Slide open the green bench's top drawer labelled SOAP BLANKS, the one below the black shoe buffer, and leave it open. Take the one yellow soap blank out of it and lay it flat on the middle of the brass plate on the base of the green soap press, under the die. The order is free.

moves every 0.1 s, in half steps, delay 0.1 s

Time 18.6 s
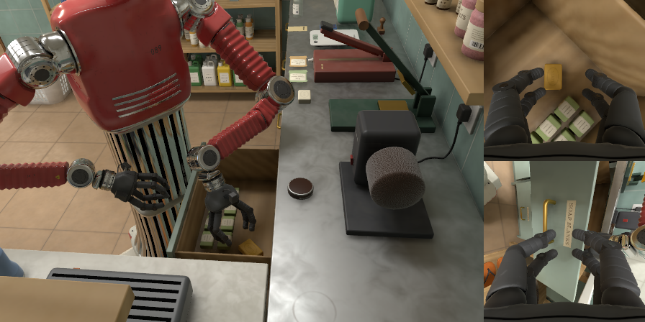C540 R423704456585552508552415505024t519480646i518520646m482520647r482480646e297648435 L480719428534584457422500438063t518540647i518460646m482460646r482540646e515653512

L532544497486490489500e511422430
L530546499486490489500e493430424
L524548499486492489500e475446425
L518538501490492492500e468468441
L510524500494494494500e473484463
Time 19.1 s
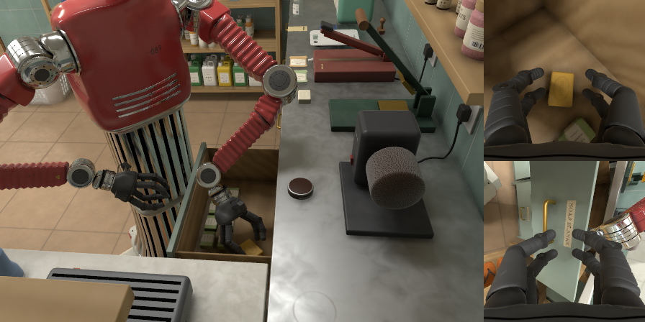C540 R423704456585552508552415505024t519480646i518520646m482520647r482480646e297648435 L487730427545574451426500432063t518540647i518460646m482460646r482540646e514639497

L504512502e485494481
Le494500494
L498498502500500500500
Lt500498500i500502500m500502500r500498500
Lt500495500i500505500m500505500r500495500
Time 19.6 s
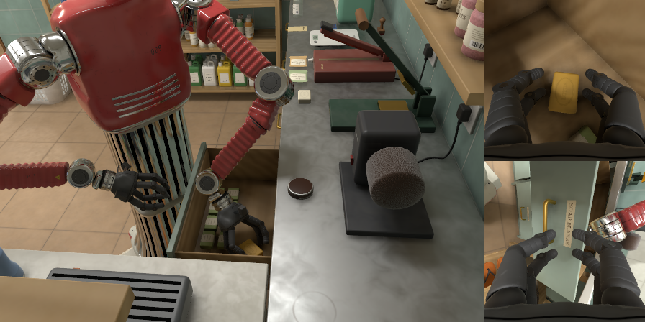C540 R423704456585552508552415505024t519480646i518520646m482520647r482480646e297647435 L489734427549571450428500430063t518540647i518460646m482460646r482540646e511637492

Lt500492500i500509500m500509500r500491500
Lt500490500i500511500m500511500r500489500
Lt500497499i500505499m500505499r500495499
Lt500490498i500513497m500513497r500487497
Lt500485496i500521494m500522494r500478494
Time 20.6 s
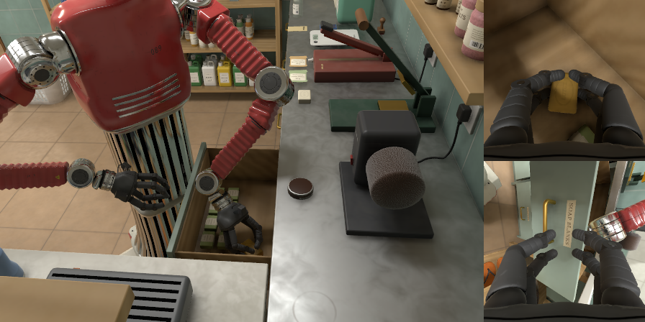C540 R423703456585552508552415505024t519480646i518520646m482520647r482480646e297647435 L489734427549571450428500430020t518521645i518484644m482470647r482529647e511637492

Lm500504500
L500496500r500496500
L496488498m500505500
L492476496r500495499
L488456496m500506499r500494499
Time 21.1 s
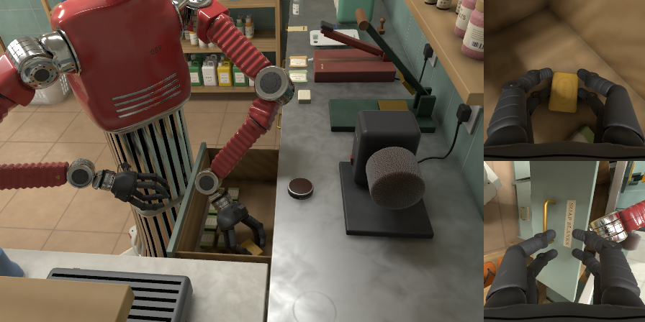C540 R423704456585552508552415505024t519480646i518520646m482520647r482480646e297647435 L488733427549571450428500430037t518527647i518473647m482471648r482530648e511636492

L486440497502500502500
L484432503504500504500m500507498r500493498
L484432511506502504500e520452495
L485434519510502508500m500507498r500492498
L491438526512502510500r500492498
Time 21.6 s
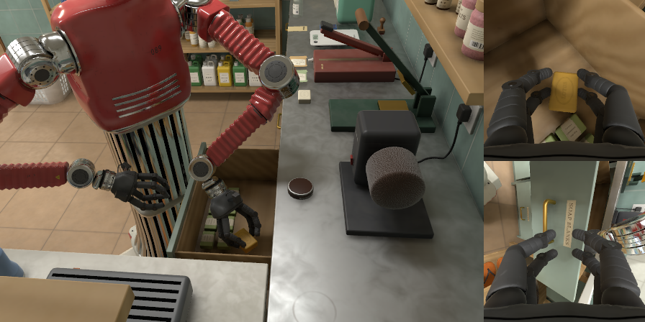C540 R423704456585552508552414505024t519480646i518520646m482520647r482480646e297648435 L485719428547574451428500431037t518527647i518473647m482471647r482529647e515628491

L495450522512502510500m500508498
L498464512510502508500r500491498
L498482504m500509498
hold
Lr500490497
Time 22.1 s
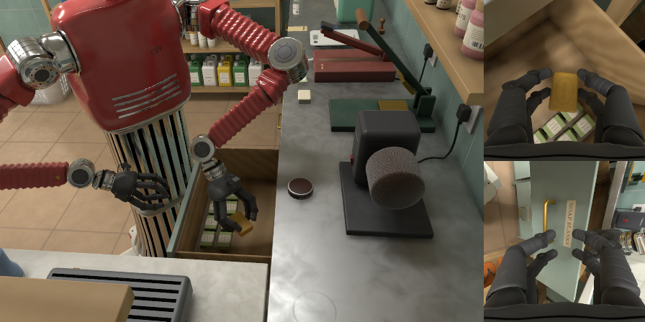C540 R423704456585552508552415505024t519480646i518520646m482520647r482480646e297648434 L483709432540581457427500432037t518527647i518473647m482471647r482529647e520618493

Lm500510497
L500494502r500490497
L502482510500498500500r500490497
L505466522502496498500m500511497r500489497
L512444539504492496500
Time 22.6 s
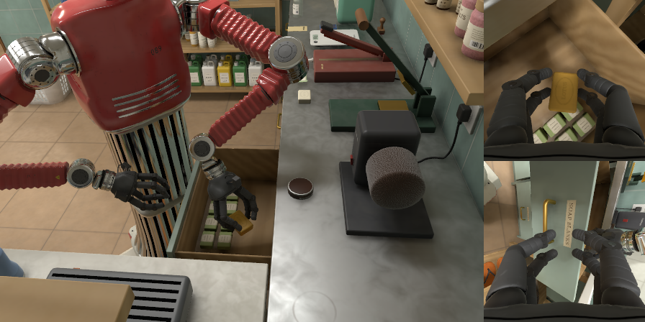C540 R423704456585552508552415505024t519480646i518520646m482520647r482480646e297648434 L483707433540581457427500432037t518527647i518473647m482471647r482529646e521617494

L522424553504490494500e527448521
L530416563504488494500r500488498e531444529
L535418567504484494500m500512498e533446535
L543428568504482494500r500487497
L551430568504482492500
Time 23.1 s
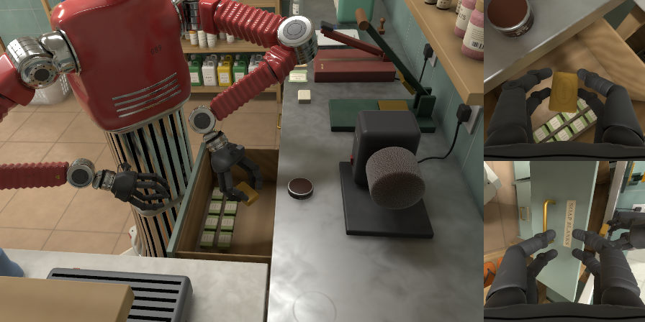C540 R423703456585552508552414505024t519480646i518520646m482520647r482480646e297647435 L489690446547581464434505425037t518527647i518473647m482471647r482529647e528606500

L557440570504480492500m500513497
L565448571502478492500r500486497
L571458569502476492500e531466567
L579464569502476492500m500514497
L583472567502474492500
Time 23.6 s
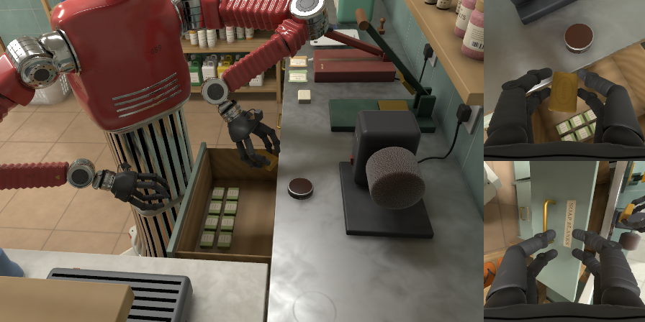C540 R423704456585552508552414505024t519480646i518520646m482520647r482480646e297647435 L505675465558578475449511415037t518527647i518473647m482471647r482529647e537596516

L587480568500472492500m500515496r500485496
L592488564498472492500
L594492564498472492500e516494593
L596494562498470492500m500515496e510496590
L596496560496470492500r500484496e505500586
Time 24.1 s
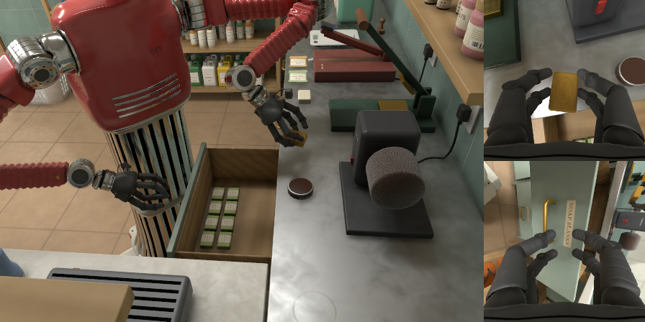C540 R423703456585552508552415505024t519480646i518520646m482520647r482480646e297647435 L529671483566574490472513405037t518527647i518473647m482471647r482529647e543593541

L596498558496470494500m500516496e501506584
L596498556496470494500e497506576
L598498556494468492500r500483496e495506570
L596494556494466492500e494510560
Re500500500 L596490556492466492500m500517495r500483495e492520560
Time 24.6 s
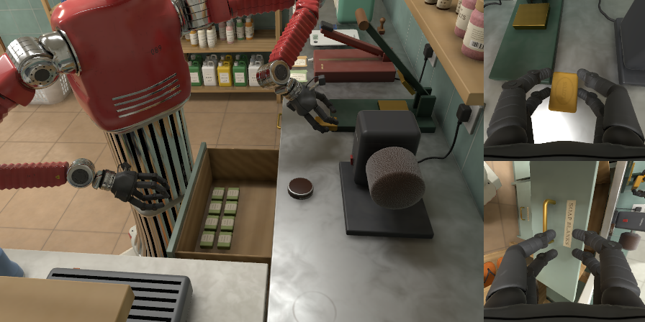C540 R423703456585552508552415505024t519480646i518520646m482520647r482480646e297648435 L557671500571569509503510401037t518527647i518473647m482471647r482528647e542594565

L598488558492464492500e490518556
L594484558492466492500
L586480553492466492500r500482495
L564480541494474492500m500518495
L543484528496482494500
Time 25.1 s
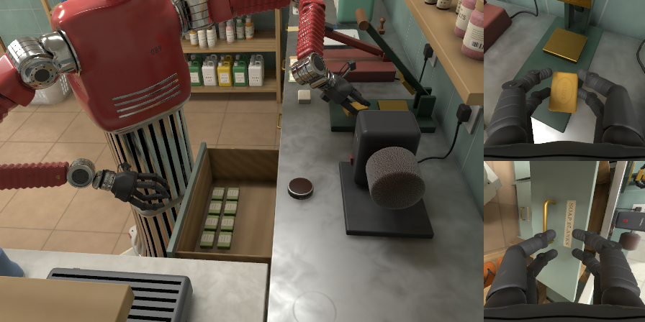C540 R423703456585552508552415505024t519480646i518520646m482520647r482480646e297647434 L581667516570566527534502406037t518527647i518473647m482472647r482528647e540597576

L520490513
L506494504
L500496500m500519495r500481495
Lr500481494
Lm500519494
L508498500500502498500
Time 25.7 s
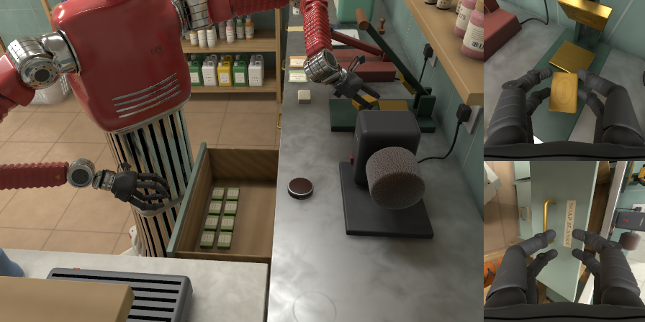C540 R423703456585552508552415505024t519480646i518520646m482520647r482480646e297647434 L585666518570565530539500408037t518527647i518473647m482472647r482528647e539597577

L518500503500504494500r500480494
L534504507502506490500m500520494
L544506510504510488500
L550508512505512486500
L552506512503512486500
